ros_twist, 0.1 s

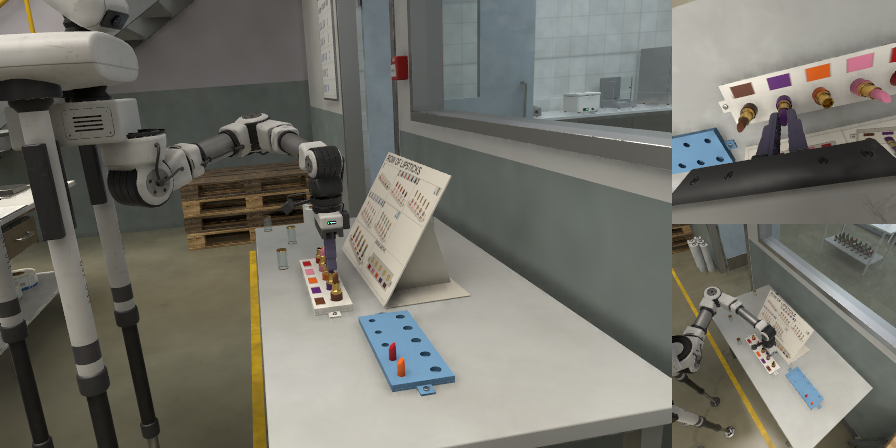R 626 -85 76, 0 0 -100, 0 100 0, 11. Base. Camera 479 -1170 459, 14 95 -26, 98 -17 -7

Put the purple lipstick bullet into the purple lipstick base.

twist: {linear: {x: -0.001, y: 0.000, z: -0.018}, angular: {x: 0.00, y: 0.00, z: 0.00}}
gripper: {position: 0.009}
cmd_vel: {linear: {x: 0.000, y: 0.000}, angular: {z: 0.00}}
